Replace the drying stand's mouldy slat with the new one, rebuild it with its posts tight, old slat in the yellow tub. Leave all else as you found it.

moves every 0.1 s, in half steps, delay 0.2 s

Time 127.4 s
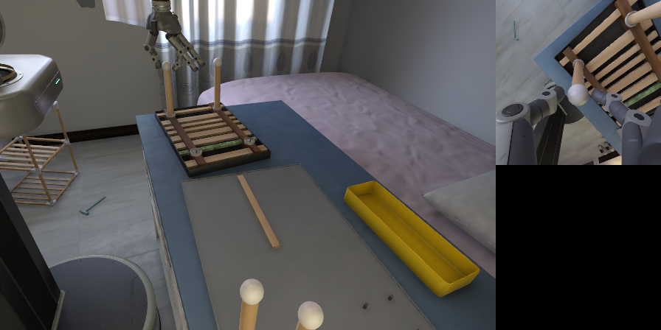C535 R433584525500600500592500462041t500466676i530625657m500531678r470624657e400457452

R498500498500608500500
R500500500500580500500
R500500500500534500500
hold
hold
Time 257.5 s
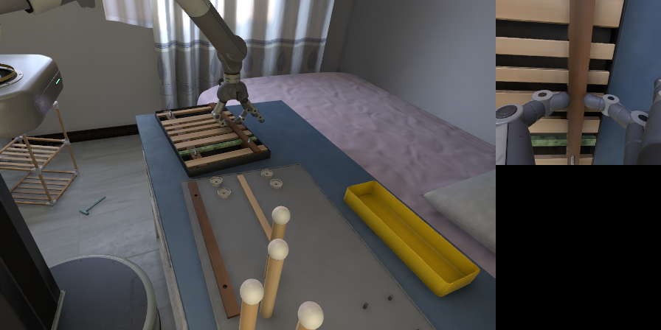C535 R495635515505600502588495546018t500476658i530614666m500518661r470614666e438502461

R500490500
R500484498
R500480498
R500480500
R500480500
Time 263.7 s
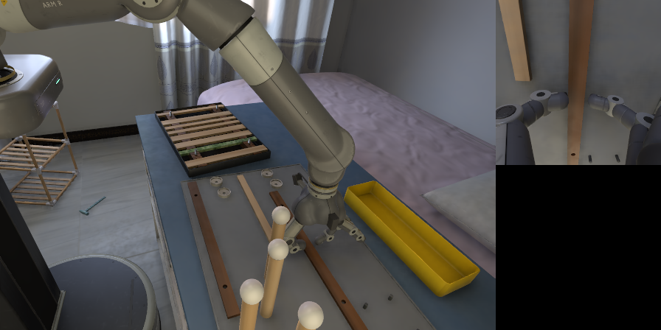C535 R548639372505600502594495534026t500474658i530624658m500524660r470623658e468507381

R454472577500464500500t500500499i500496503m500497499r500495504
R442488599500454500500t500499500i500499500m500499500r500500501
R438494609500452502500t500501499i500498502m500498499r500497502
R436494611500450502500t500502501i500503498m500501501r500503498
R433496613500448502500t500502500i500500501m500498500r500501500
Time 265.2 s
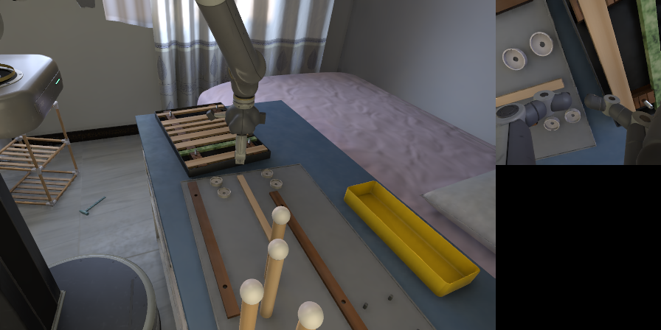C535 R502627450500600504496496600017t500479657i530624657m500519660r470624657e454478412

R448508591500460500500
R463528565500470500500
R477540538500482500500
R492538516
R496526504502498500500
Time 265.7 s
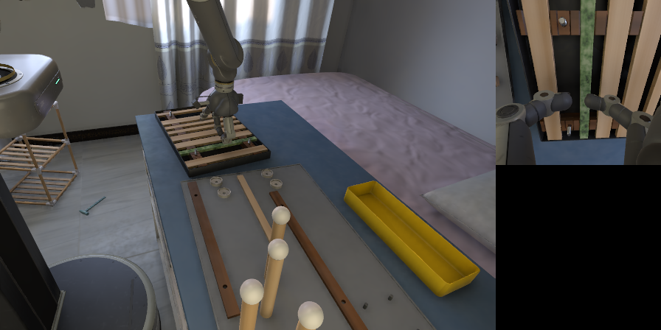C535 R487628476498600504457496590017t500479657i530624657m500519660r470624657e451481426

hold
hold
hold
R500500500
R502504500
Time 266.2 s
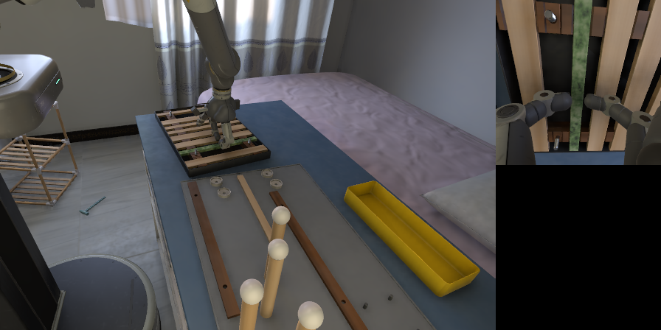C535 R485634478498600504454495588017t500479657i530624657m500519660r470624657e453485428

R502508500500502500500
R500512500
R500512500
R500510500
hold
hold
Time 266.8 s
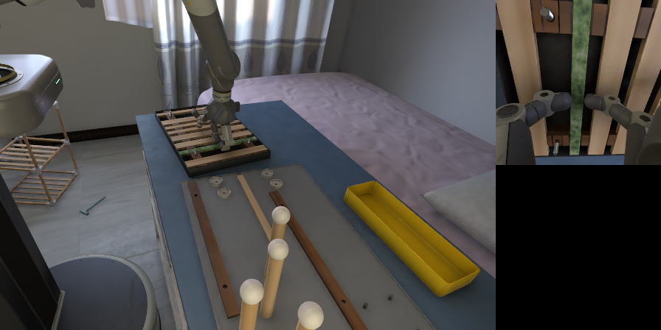C535 R486637478498600504454495589017t500479657i530624657m500519660r470624657e454487429

hold
Rt500505500m500495500
hold
Rm500495500
Rt500500499m500498499r500500501
Rt500501499i500496503m500497498r500496504
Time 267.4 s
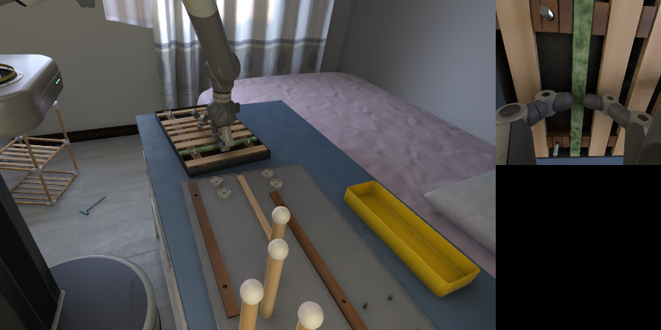C535 R486637478498600504454495589013t500481658i530624657m500517661r470624657e454487429

Ri500494505r500493506
Rt500502499i500492506m500496498r500493506
Ri500492506r500493505
R500500500i500493505r500494505
R500498500
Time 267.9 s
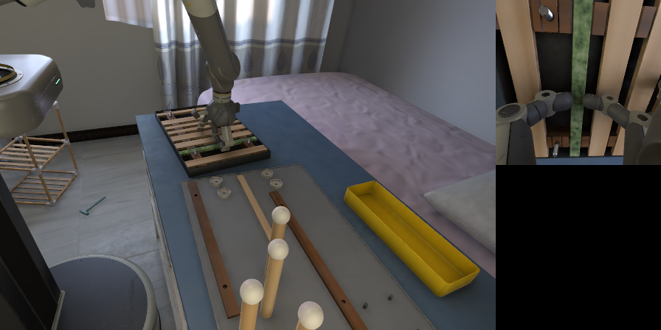C535 R486637478498600504454495589012t500480658i530617663m500516660r470618662e454487429

R500494500i500495503r500495503
R500488500i500496503r500499500
R500486500r500499500
R500484500r500498501
R500484500
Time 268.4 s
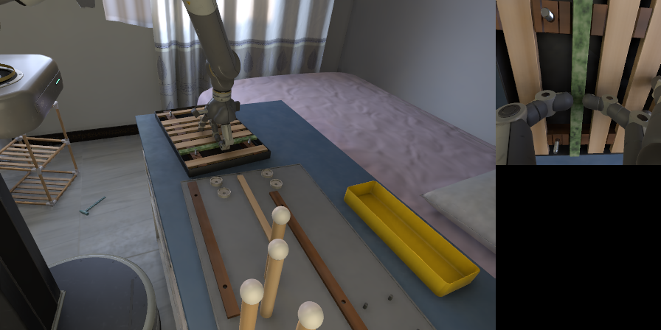C535 R486636478498600505454495589012t500480658i530612667m500516660r470612667e453486428

R500490500
hold
hold
R500490500
R502478498
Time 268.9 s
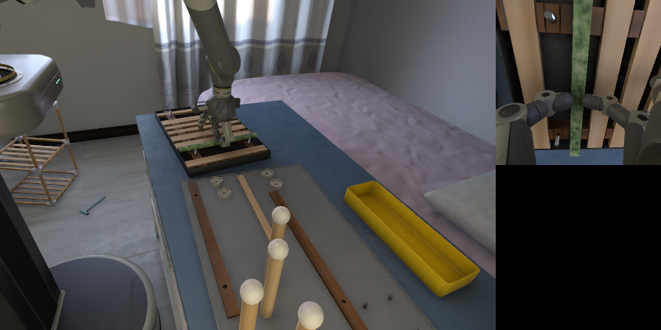C535 R486633478498600504454495589012t500480658i530611668m500516660r470611667e452484428

R510462492502504500500
R520454484504508500500
R539462467506516500500
R559474451510522498500
R577482440512530496500
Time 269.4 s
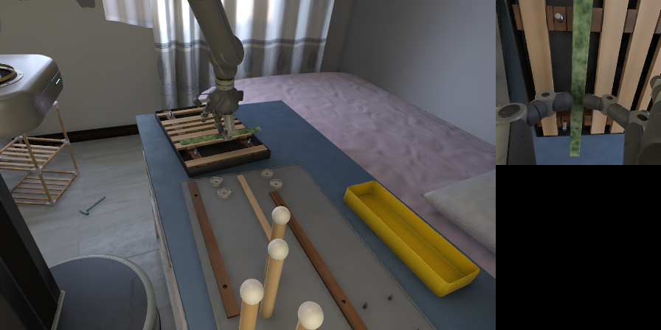C535 R489624476499600507458493591012t500480658i530611668m500516660r470610667e451479424

R588484432514534496500
R592484428516534494500
R592484426514534492500
R592484426514536492500
R592486428514536490500
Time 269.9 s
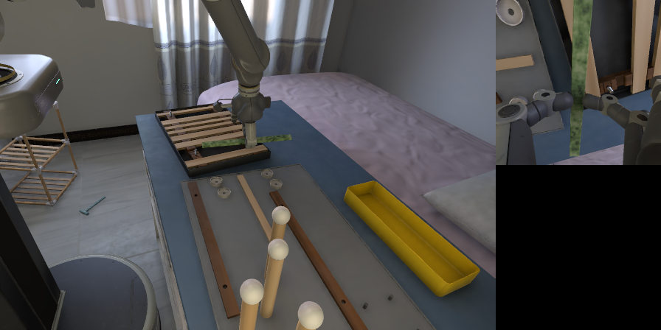C535 R509620460505598517483484597012t500480658i530611668m500516660r470610668e455478406

R592486428512534488500
R592484428512534488500
R592484428512534488500
R590486428510534488500
R590486428508532486500
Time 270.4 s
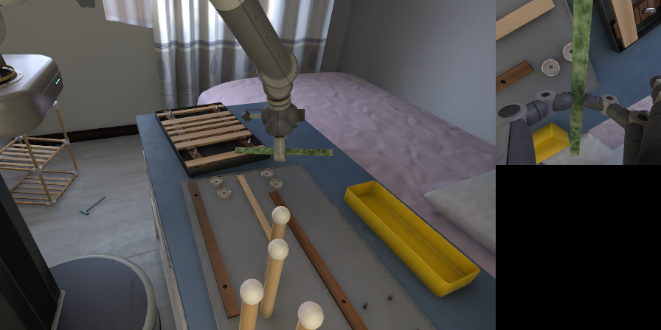C535 R538615438522594526517470594012t500480658i530611668m500516660r470610668e458481390

R592484430508532484500
R590484430506534484500
R590486430504534484500
R592484432504532484500
R592486432504532484500
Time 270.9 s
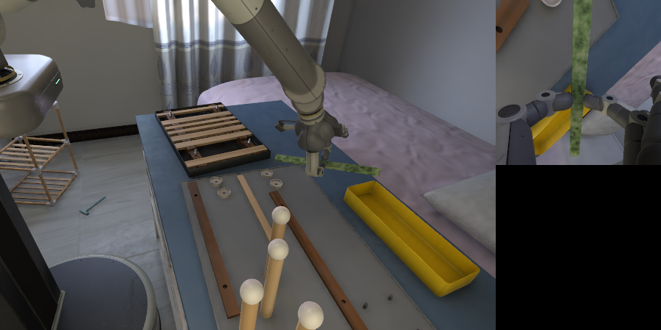C535 R563611418542588522541460582012t500480658i530611668m500516660r470610668e461487382

R592484430502534482500
R590486432500532482500
R589486436498530484500
R587486438498530484500
R577492446498526486500t500503498m500497499
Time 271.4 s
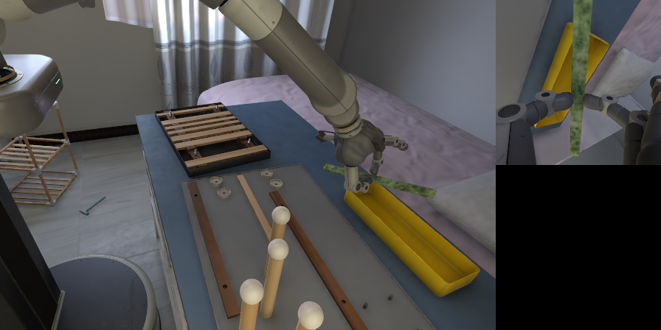C535 R589607399559580510558450565012t500480658i530611668m500516660r470610668e465496385

R561500455496522488500
R543520471496516490500
R526534487498510492500
R512536494498504496500
R504526500
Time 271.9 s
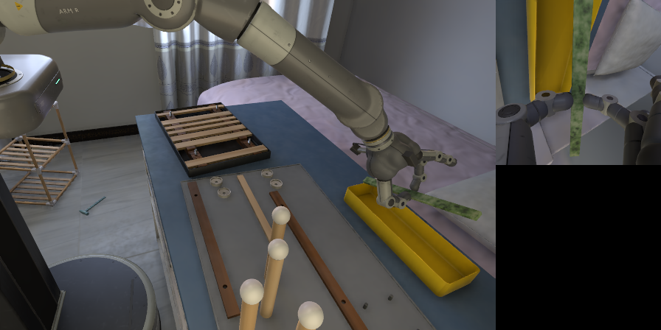C535 R605607386567575497564445553012t500481658i530611668m500516661r470610668e470513391

R500514502
hold
hold
R498500500
hold
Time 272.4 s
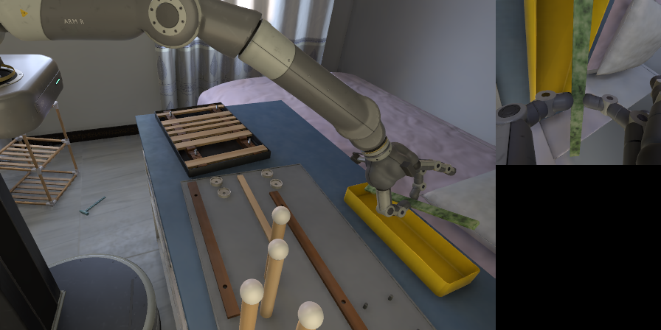C535 R607613386568573495564444552012t500481658i530611668m500516661r470610668e471520392

hold
R498510500
R496522500
R494534500
R496538500
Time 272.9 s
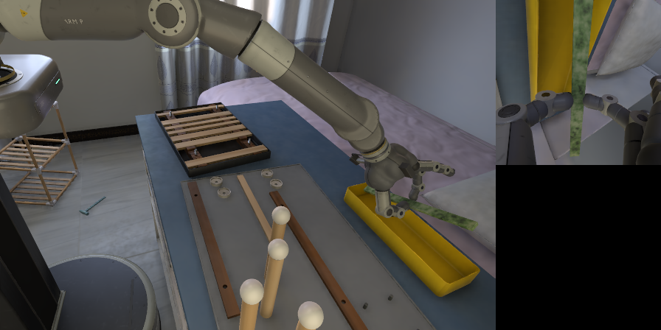C535 R607614385568573495564444553012t500481658i530611668m500516661r470610668e471520392

R496534500
R498526500
R500512500
hold
hold
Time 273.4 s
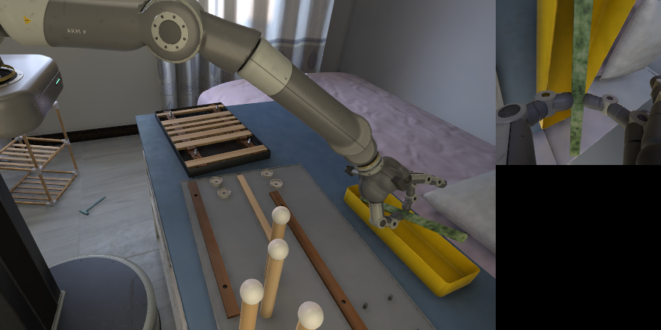C535 R606622385568573495564444553012t500481658i530611668m500516661r470610668e471526392

hold
R500500500t500502499
Rt500501500m500499500
Rt500499500m500501500
Rt500498500m500502500
Rt500496500m500504500
Rt500491500i500505496m500510500r500505497
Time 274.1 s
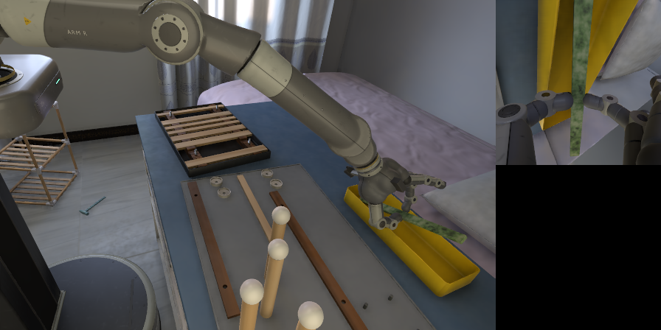C535 R606623385568573495564444553013t500480658i530611668m500517661r470610668e471527392

Ri500509493m500509499r500509493
Ri500510492m500506499r500510492
Ri500508494r500508493
Ri500506496r500505496
Rt500503500i500504497m500496500r500504497
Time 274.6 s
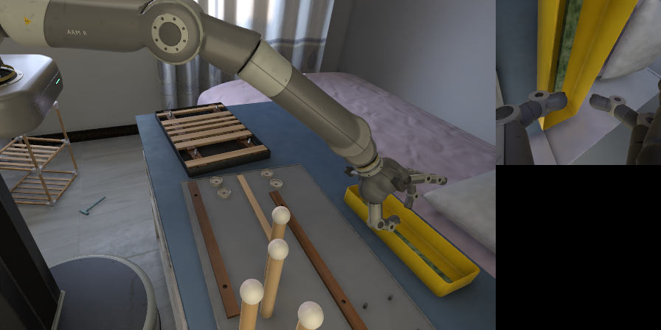C535 R606623385568573495564444553031t500472658i530620661m500526660r470619661e471527392

R500494500t500505500i500499501m500497499r500500501
R500486500t500503500i500500499m500497500r500501499
R500472500i500499500m500498499r500499501
R496462500i500502498m500499500r500500499
R486448502500502502500i500499501m500498499r500502498
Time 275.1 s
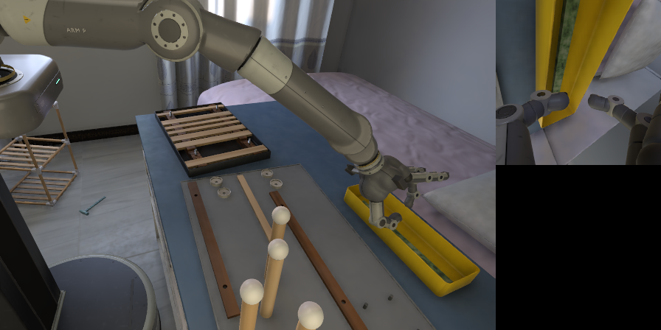C535 R606621385568573495564444553025t500475657i530623658m500524660r470623659e471526392

R468444507502504508500t500499500i500501499m500501500r500504496
R440466515504506514500t500500501m500500501
R414498518506508520500t500500501
R393520524505510524500i500501500
R381526527505510528500
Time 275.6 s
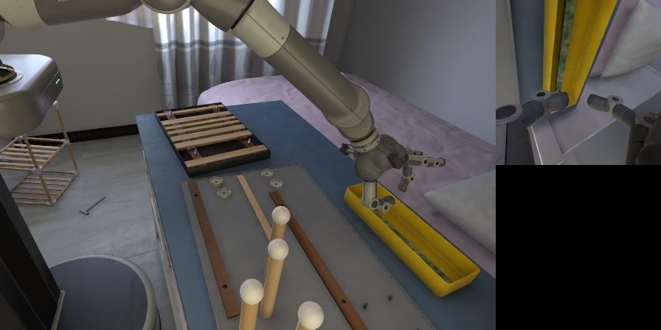C535 R596610388563578494570448549025t500475658i530624657m500523660r470620661e469508394

R375530527505510530500
R375530527505508530500t500500499e479452524
R377532527507508530500e480458522
R377530529507508532500e482466516
R375530527507506532500
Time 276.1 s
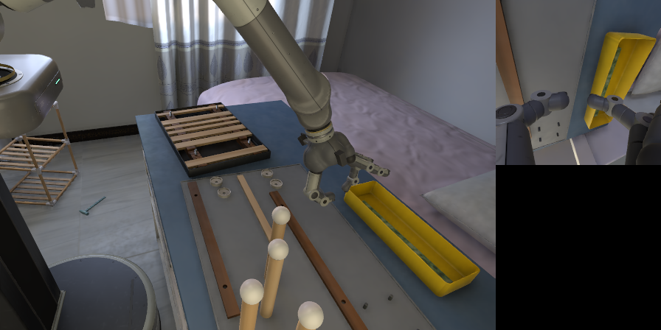C535 R563618395541591495584464541025t500475658i530625657m500523660r470620661e462489401

R375530527507506532500
R377532527507506530500
R383534527507504528500
R408544520505504524500
R436554513504502518500
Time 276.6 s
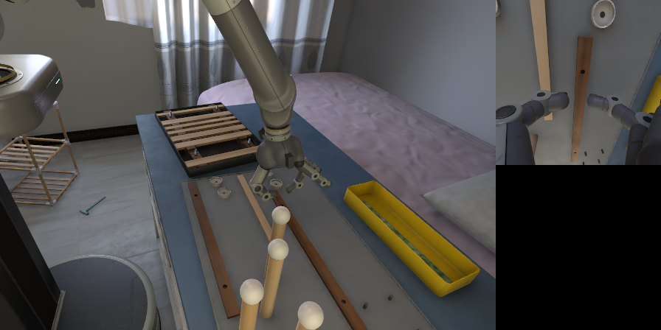C535 R529626403516599499593485534025t500475658i530625657m500523660r470620661e457480403

R466552507
R488538502502500504500
R498520500
R500506500500500502500
hold
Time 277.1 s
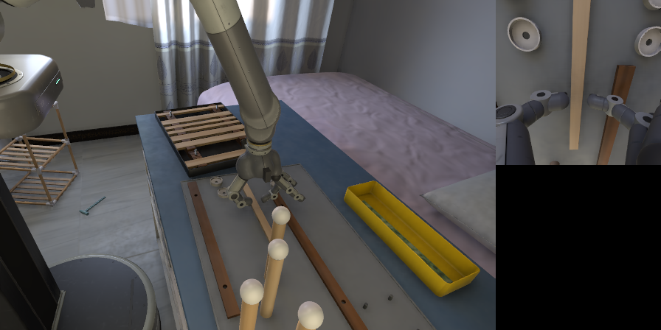C535 R516638405505600502594495532025t500475658i530625657m500523660r470620661e460485403

hold
R500510500t500504500m500496500
R500518498t500505500m500495500
R500514500m500495500
Rt500504500m500495500
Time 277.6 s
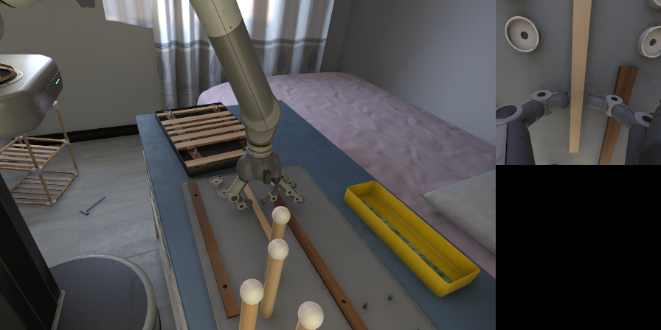C535 R516639405505600501594495533023t500475658i530625657m500522660r470620661e460486403

R500500500m500495500
Rt500503500m500495500
Rt500499499m500499499
Rt500501499i500498502m500497498r500502498
Ri500495504r500500499
Rt500502499i500494505m500496498r500499501
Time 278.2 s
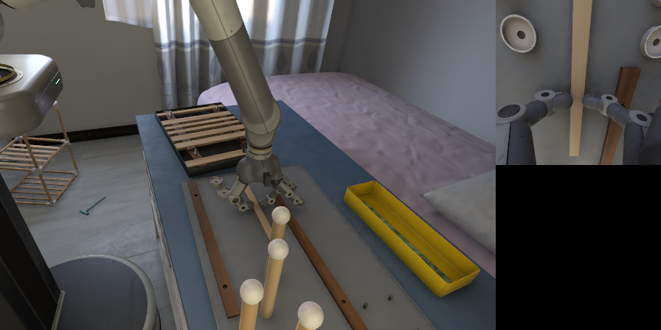C535 R517640405505600501594495533013t500480658i530625657m500515661r470620661e461487403

R500498500i500495504
R500496500i500493505r500501499
R500492500
R500490500i500494504r500499500
Ri500496503r500497502
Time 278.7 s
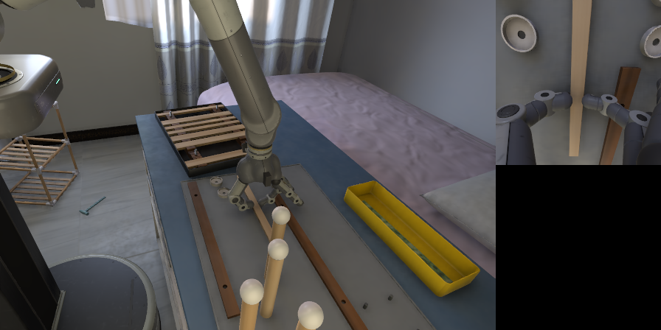C535 R517640405504600501594495532012t500479658i530616664m500515660r470617664e461487403

Rr500496503
Rm500497499r500495504
R500498500
hold
Rr500500499
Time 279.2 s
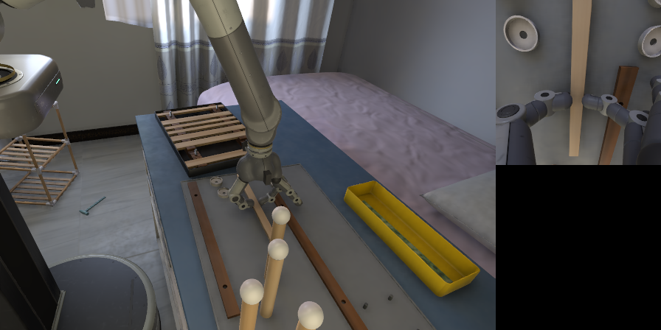C535 R517639405504600501594495533012t500479658i530611668m500515660r470612667e461486403

R500496500
R500486500r500499500
R498470502
R496452508500496500500
R492444522500486500500
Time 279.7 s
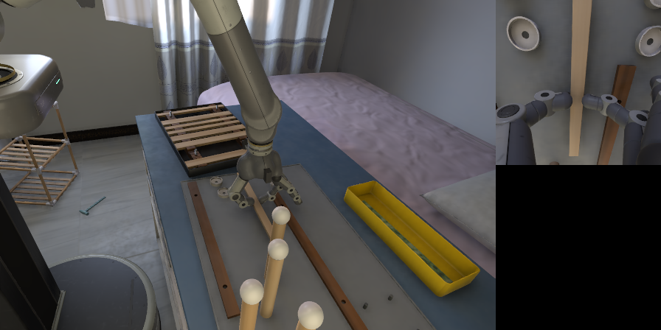C535 R517637405505600501594495533012t500479658i530611668m500515660r470611667e460485403

R483448538500474500500
R475460557500460500500
R466478577500448502500
R462492595500438502500
R458500603500430500500
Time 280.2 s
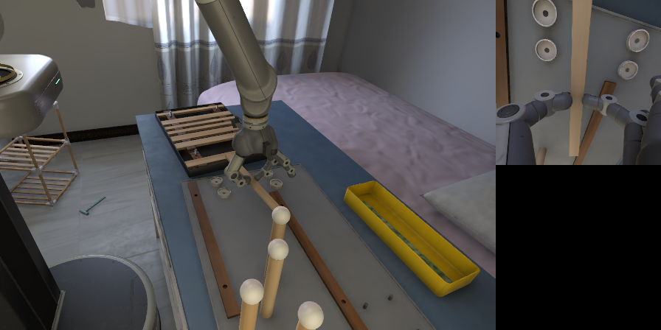C535 R512624416505600503584494555012t500479658i530611668m500515660r470610668e453475404

R456500605500428500500
R456500607500430500500
R458500607500430500500
R456500605500430500500
R456498603500430500500
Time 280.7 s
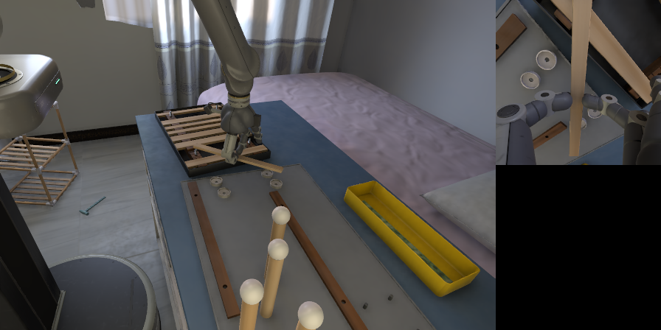C535 R501624441502600505538495592012t500479658i530611668m500515660r470610668e450473413

R458500601502432502500
R462504591502440502500
R468512575500450500500
R475524555500462500500
R485540536502478500500
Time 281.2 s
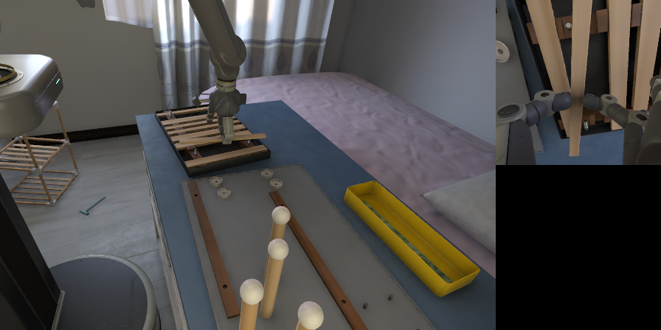C535 R489624471498600505469495595012t500479658i530611668m500515660r470610668e449476423

R494542518502490500500
R498530506
R498516500
R500506500
R500502498500498500500
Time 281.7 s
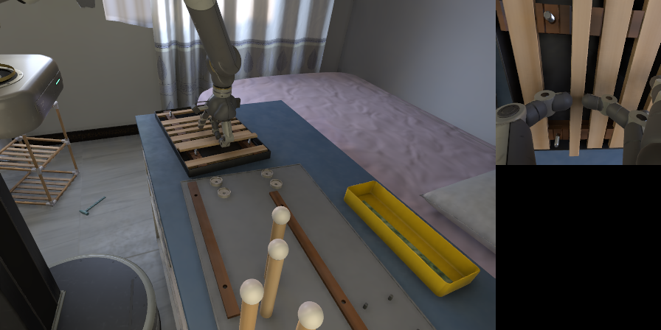C535 R486633478497600504455495589012t500479658i530611668m500515660r470610668e452484429

hold
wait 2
R500500500
R500502500
R500506500
R500508500
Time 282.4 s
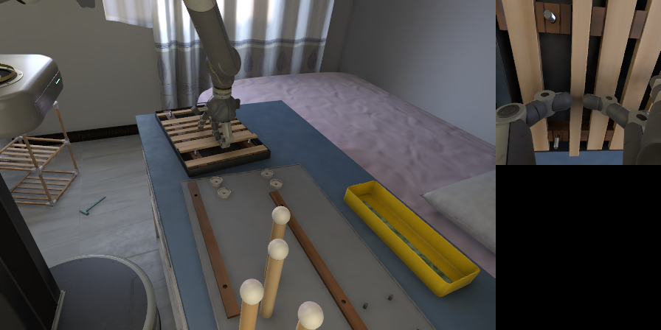C535 R486634478497600504454495589012t500479658i530611668m500515660r470610668e452484429

R500508500
R500506500
R500508500
R502506500
hold
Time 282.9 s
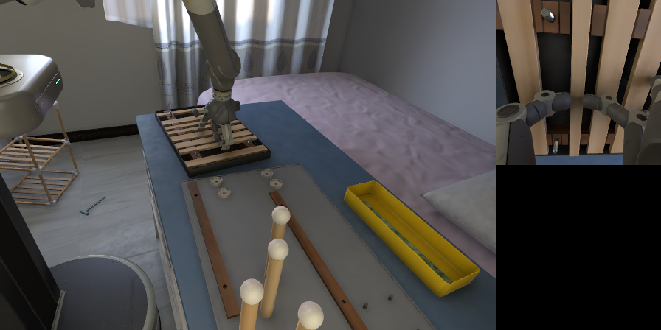C535 R485636478497600504454495589012t500479658i530611668m500515660r470610668e453486430

hold
R500498500
R500494500
R500494500
hold
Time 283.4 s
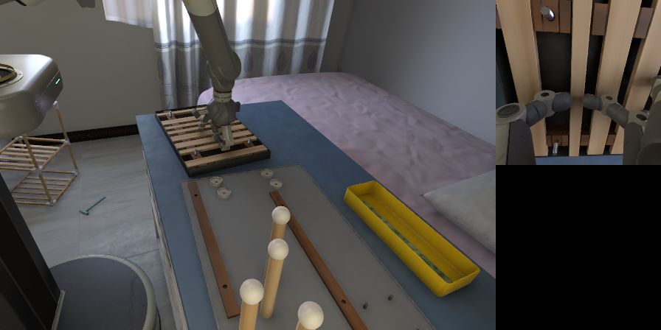C535 R486636478497600505454494588012t500479658i530611667m500515660r470610668e453486429

hold
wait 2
R500500500
R500504500
R500508500
R500506500
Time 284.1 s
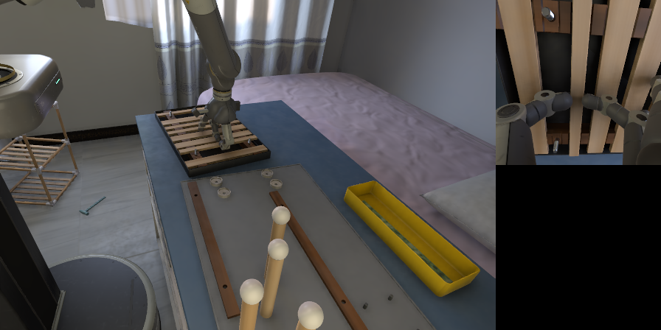C535 R486635478497600504454495589012t500479658i530611668m500515660r470610668e453486430

hold
hold
Rt500501499m500498499
Rt500500499m500499500
Rt500498500m500502500
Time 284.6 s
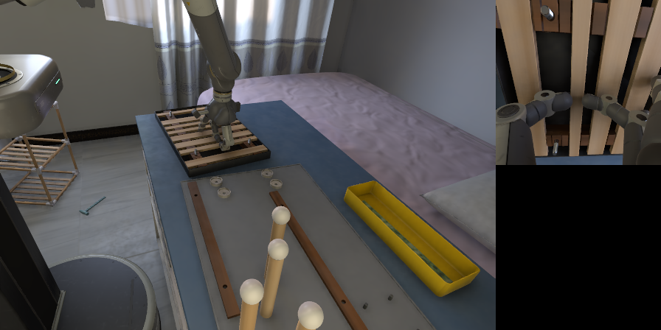C535 R486636478497600505454494589012t500479658i530611667m500515660r470610668e453487429

Rt500497500m500503500
Rt500498500
Rt500500501
R500494500t500501500
R500486500
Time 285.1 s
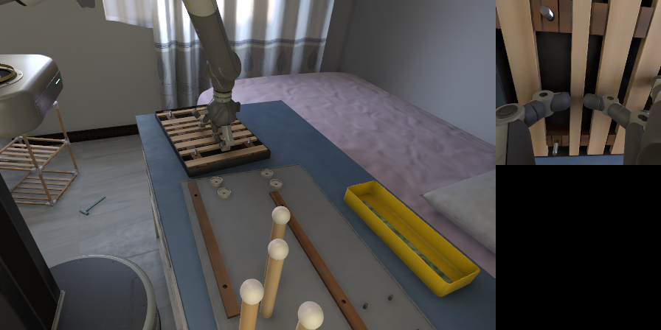C535 R486636478497600505454494589016t500478658i530611667m500517661r470610668e453487429

R500482500i500502499m500502500r500502499
R500482500i500507495m500501500r500508495
Ri500510492r500511492
Ri500509492r500509493
R500500498i500507494r500506495
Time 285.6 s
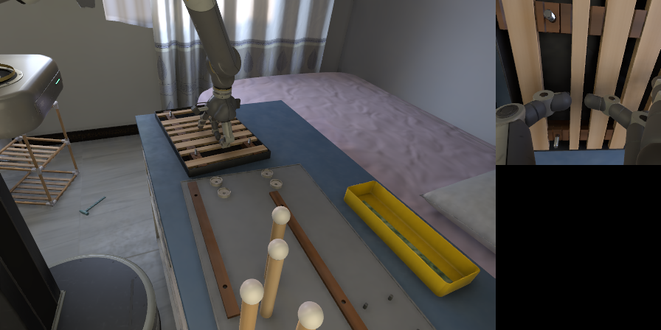C535 R486633478498600505454495589017t500478658i530613667m500519661r470612667e452484429

Rr500504497
hold
Ri500501499r500501499
R500492500t500494500m500507499
R500478500500502500500r500502498
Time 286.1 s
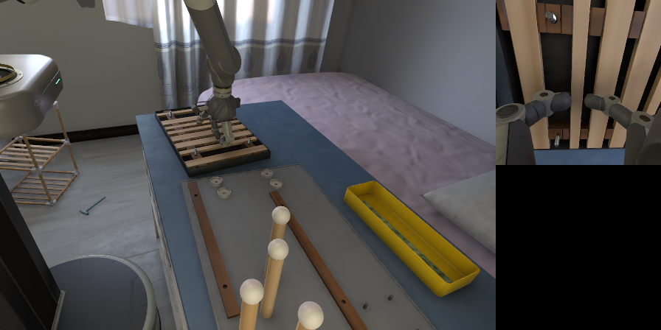C535 R486633478497600504454495589018t500478658i530624657m500519661r470624658e452484429

R506466488500506500500
R517460470500514500500t500497500
R531468445500526500500
R548486419500538500500e503482462
R558500399500546500500
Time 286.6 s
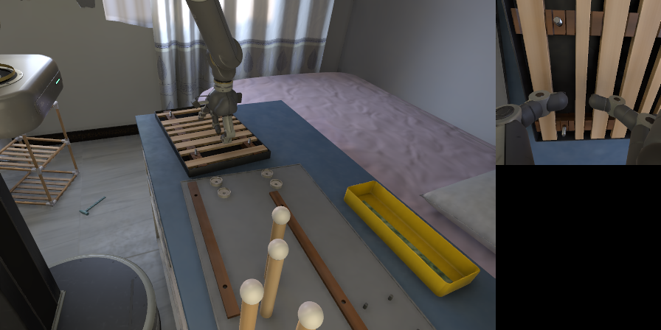C535 R487627476498600505457495590029t500473658i530625657m500526660r470623659e450479425

R562506391500548500500
R564506389500550500500
R564504389500550500500
R564506389500550500500
R564506389500552500500
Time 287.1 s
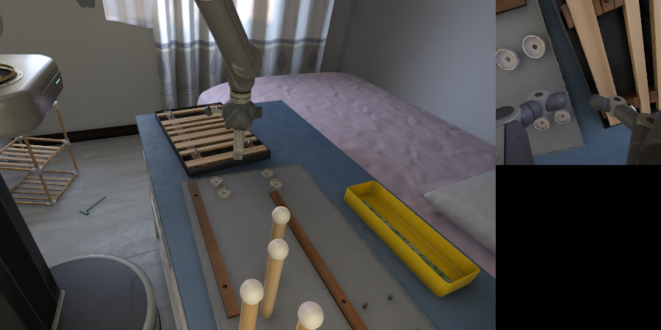C535 R503625449500600505500495600031t500472658i530625657m500526660r470623659e453477413

R564504389500552500500
R564504389500550500500
R564506389498550500500
R564506389498550498500
R562506389500550498500
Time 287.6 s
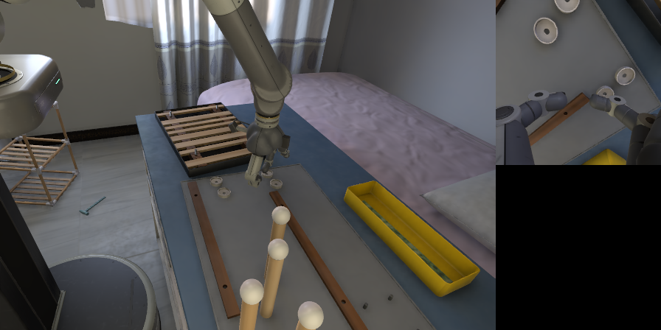C535 R521627418502600505548495588031t500472658i530625657m500526660r470623659e458482399

R564504389500550500500
R564504393500550500500
R562506395500548498500
R550516411498540498500
R537534435498530498500
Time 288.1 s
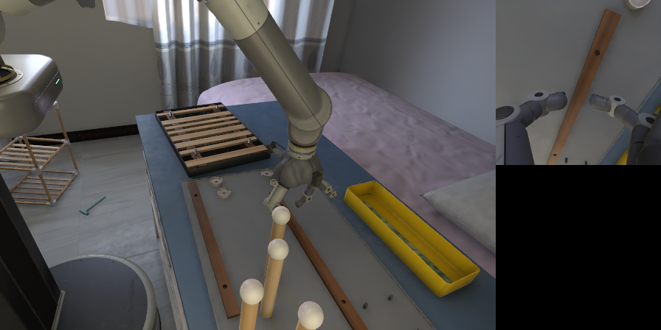C535 R539628387503600503584495555031t500472658i530625657m500526660r470623659e464492388

R523544463500518498500
R510540484
R502526496
R500510502498500498500
R500502502
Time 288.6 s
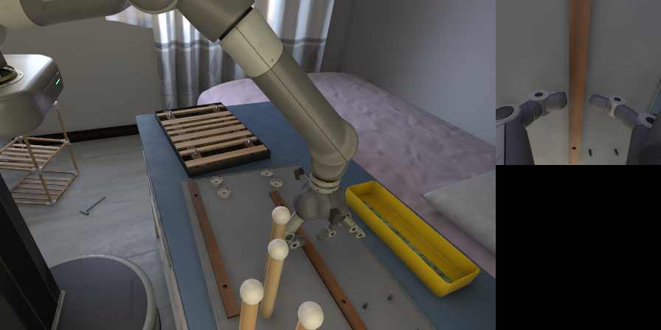C535 R548636372504600502594495532031t500472658i530625657m500526660r470623659e468506382

R498500500500500500500
hold
hold
R500510500t500506500m500495500r500502498
R500520500500498500500
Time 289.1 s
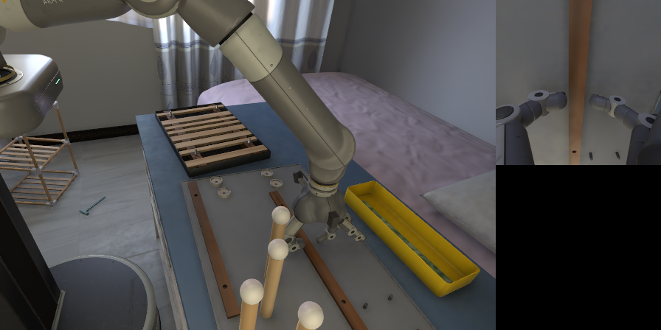C535 R548638372505600502594495532031t500472658i530625657m500526660r470623659e468507382

R500516500
R500504500t500503500m500495500
Rt500502500
Rt500503500m500495500
Rt500499499m500499499
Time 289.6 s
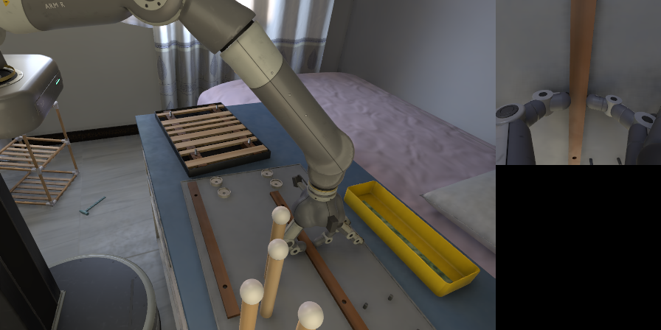C535 R548641372505600502594495533020t500477658i530625657m500521660r470622660e469509382

Rt500500499i500495504m500497499r500500499
Ri500494505m500498498r500498502
Rt500502499i500494505m500497499r500497502
R500498500i500495504r500499501
R500496500i500494505
